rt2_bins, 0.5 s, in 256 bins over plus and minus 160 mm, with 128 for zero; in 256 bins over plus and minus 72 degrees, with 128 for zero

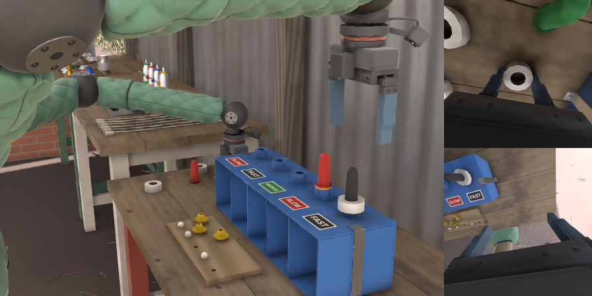R 721 -438 400, 0 0 -100, 0 -100 0, 110. L 857 375 20, 0 0 -100, -2 -100 0, 52. Base. Camera 237 -1101 611, 35 89 -29, 93 -37 -2

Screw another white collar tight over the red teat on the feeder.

0 128 128 128 128 128 128 0 128 113 185 127 128 154 156 128 128 128
